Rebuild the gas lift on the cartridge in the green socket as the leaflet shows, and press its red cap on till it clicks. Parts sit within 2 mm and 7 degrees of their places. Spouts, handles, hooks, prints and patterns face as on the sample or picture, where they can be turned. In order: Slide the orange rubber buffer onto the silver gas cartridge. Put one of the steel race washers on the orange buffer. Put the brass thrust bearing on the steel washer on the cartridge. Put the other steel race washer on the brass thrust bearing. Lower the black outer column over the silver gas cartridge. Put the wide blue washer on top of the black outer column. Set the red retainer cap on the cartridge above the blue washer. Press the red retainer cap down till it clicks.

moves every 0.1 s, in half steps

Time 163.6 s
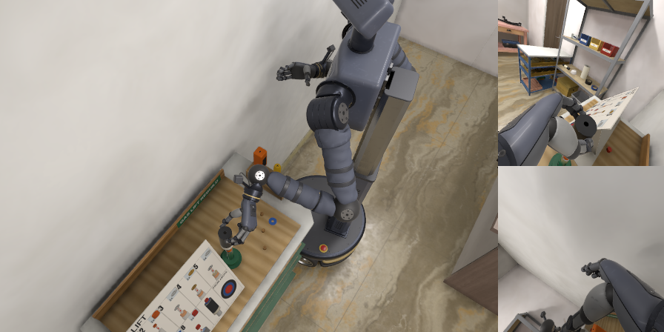C559 R539780516466472410409485539096t515488623i521606624m504606625r487607622l472604602e654794529 L476802364426558466458500591040t515483624i523428626m506427626r490458556l478458551e576795383

L502518501
L500522500
L500526500
L502526501
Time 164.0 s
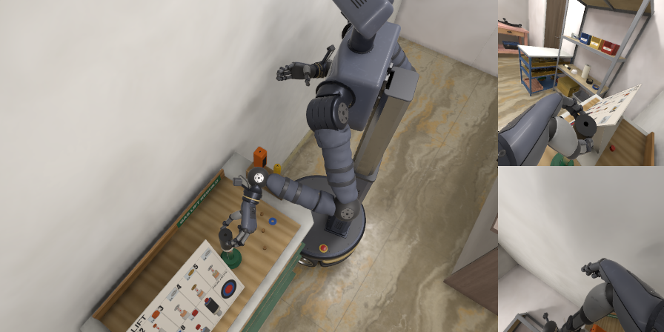C559 R539780516466472410409485539096t515488623i521606624m504606625r487607622l472604602e654794529 L476807364427559466458501591040t515483624i523428626m506427626r490458556l478458551e577796385

L502530501e507500503
L502534501e506500502
L502540501e506502507
L502544501e507504509
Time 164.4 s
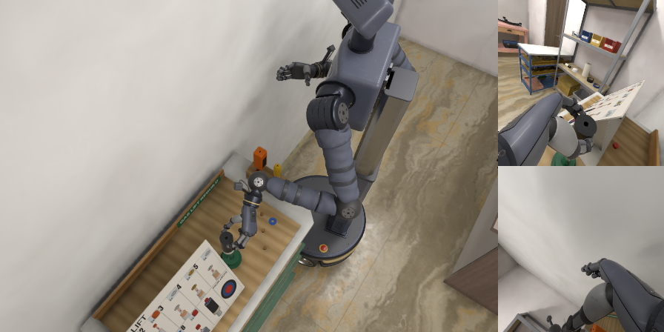C559 R539780516466472410409485539096t515488623i521606624m504606625r487607622l472604602e654794530 L476815364427559466458501591040t515483624i523428626m506427626r490458556l478458551e578796386

L502544501e506506511
L502544501e504506510
L502544501e503506510
L502542501e501506509
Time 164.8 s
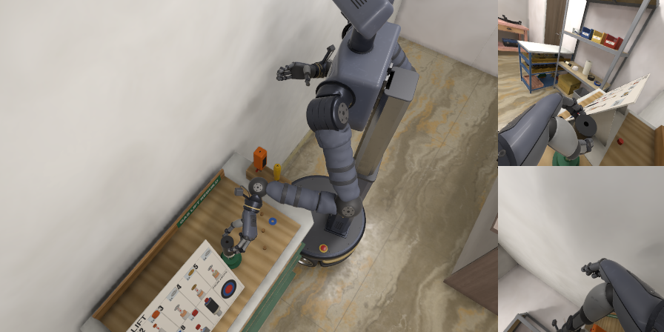C559 R539780516466472410409485539096t515488623i521606624m504606625r487607622l472604602e654794530 L477825364427559466458501591040t515483624i523427626m506427626r490458556l478458551e579797388

L501536503e499504508
L502530501
L500526500
L500522500e501510520
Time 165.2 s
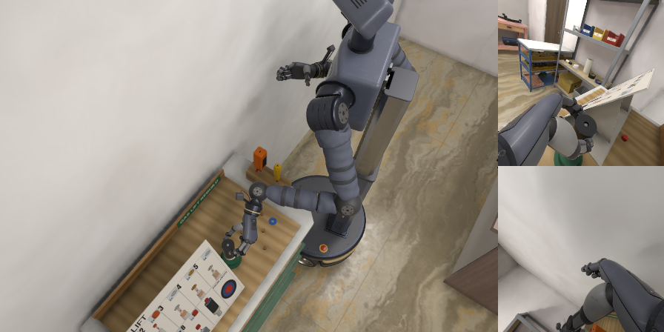C559 R539780516466472410409485539096t515488623i521606624m504606625r487607622l472604602e654794530 L477832364427559466458501591040t515483624i523427626m506427626r490458556l478458551e579798390

L502518501e503514525
L502520501t501484497i500508498m500508497r500499500e504512523
Lt501493499i500504499m500504499e500508515
L500498500t500501500i500499500m500499500r500501500
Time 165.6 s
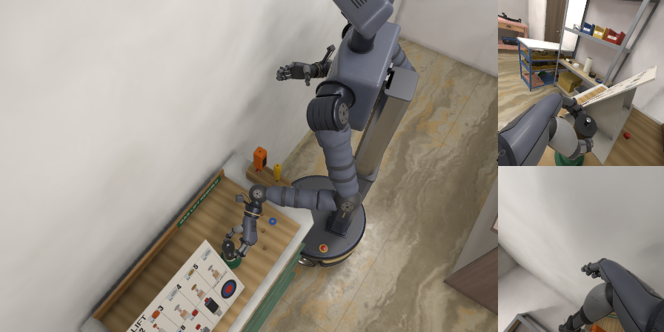C559 R539780516466472410409485539096t515488623i521606624m504606625r487607622l472604602e654794529 L477836364427559466458501591041t515483624i524428625m506427625r490457556l478458551e580801395

Lt500501500i499498500m500498500r500501500
Lt500502500i500497500m500497500
Lt500503500i500496500m500496500
Lt500509500i500490500m500490500r500501502l500501501
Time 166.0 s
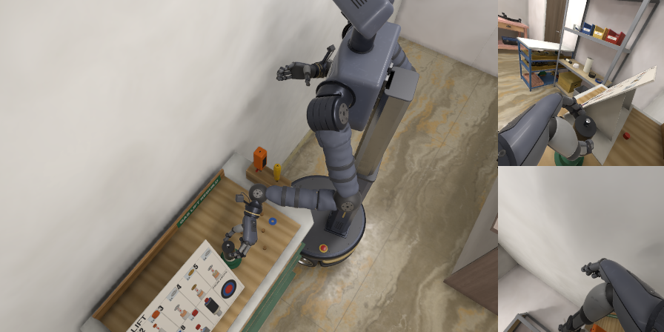C559 R539780516466472410409485539096t515488623i521606624m504606625r487607622l472604602e654794530 L477835364427559466458501591047t515486624i523424625m506424626r490458556l478458551e580801395

Lt500511500i500486500m500486500r500501506l500502505
Lt500508500r500501506l500501504
Ll501501506
Lr500500502
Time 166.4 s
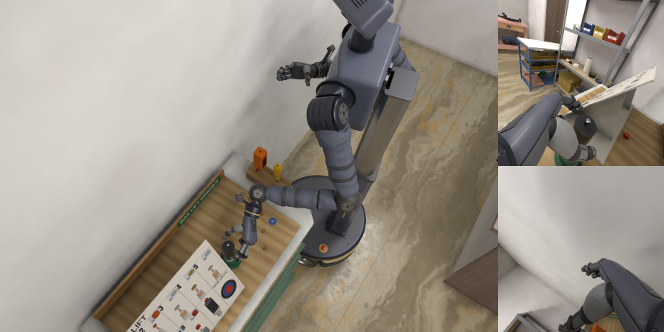C559 R539780516466472410409485539096t515488623i521606624m504606625r487607622l472604602e654794529 L477836364427559466458501591070t515496624i523411625m506411626r490459562l478460555e580801395

L500492500r500500502l501501504
L499482502r500500502l500500502
L499470502r500500502l500500501
L500460500r500500502
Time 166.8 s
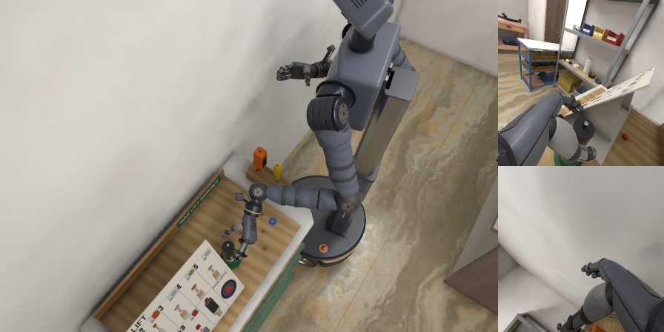C559 R539780516466472410409485539096t515488623i521606624m504606625r487607622l472604602e654794529 L477832364427559466458501591072t515497624i523410625m506410626r490459565l479461559e580801394

L500462500
L500472500e500494489
L500484500
L500494500
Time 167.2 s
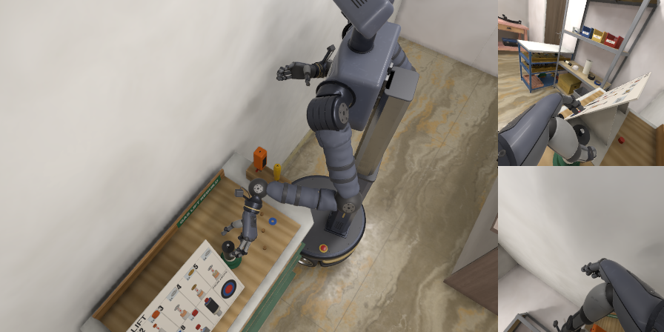C559 R539780516466472410409485539096t515488623i521606624m504606625r487607622l472604602e654794529 L477826364427559466458501591072t515497624i523410625m506410626r490460566l479461559e580800393

hold
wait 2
Lt500502500i499497500m500508498
Lt500507500i496491500m499530486
Lt500512500i493487499m499541468
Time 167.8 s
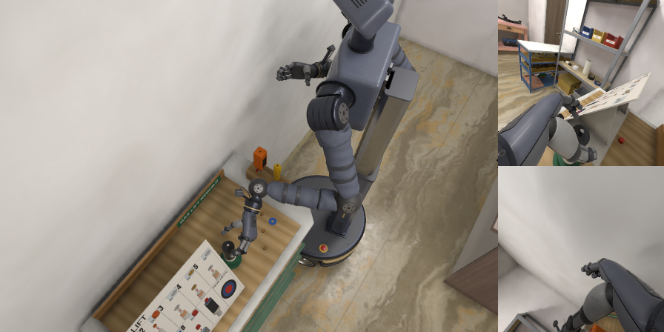C559 R539780516466472410409485539096t515488623i521606624m504606625r487607622l472604602e654794529 L477826364427559466458501591069t515501624i521403626m505432617r490459566l479461559e580800393

Lt500513499i493488498m500534457
Lm501516465
hold
hold
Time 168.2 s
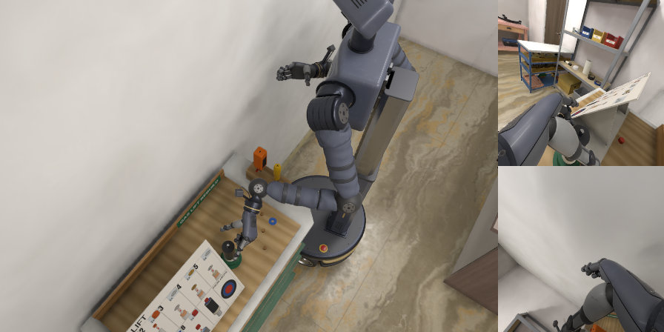C559 R539780516466472410409485539096t515488623i521606624m504606625r487607622l472604602e654794529 L477826364427559466458501591072t515512623i515394624m506457576r490459566l479461559e580800393

Lm500500498
L502498501t500490502i500506502
L507490505t501484501i500512502
L514486512t501485498i500512501
L530496527501502498500t500490494i500511497
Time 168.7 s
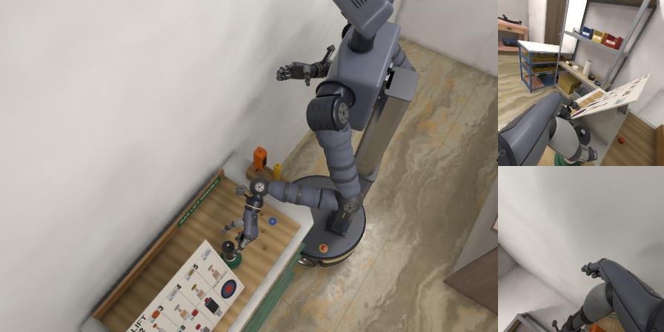C559 R539780516466472410409485539096t515488623i521606624m504606625r487607622l472604602e654794529 L478824365427559466458501591051t515497624i515406626m506457574r490459566l479461559e581799393

L545512542502506496500t500490488i500510490e545488512
L558524554504510491500t501490485i501513483e559478509
L566532560505516487500t500495491i501510486e566470508
L567536558507522483500t500496494i500503493e566462503
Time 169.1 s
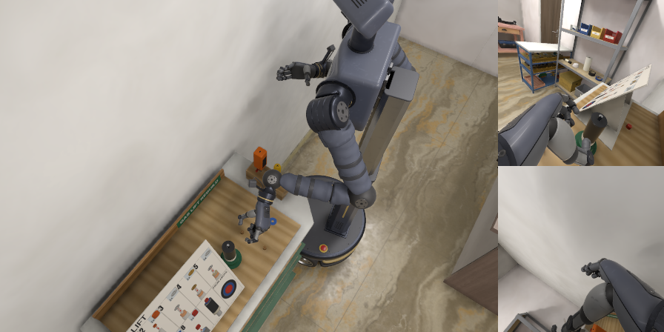C559 R539780516466472410409485539096t515488623i521606624m504606625r487607622l472604602e654794529 L490829376429565473465501594031t516485609i516422610m506457574r490459566l479461559e593795396

L565538557508524480500t499499499i499499501e560458496
L563542556506526479500t500496499i500502501m500500498r500500499l500500499e551456491
L561544553505526478500t500501500i500500499m501500500r500501500l500500501e541458489
L557548551505526476500t500497500i500504498m500500499r500500499l500500499e528462479
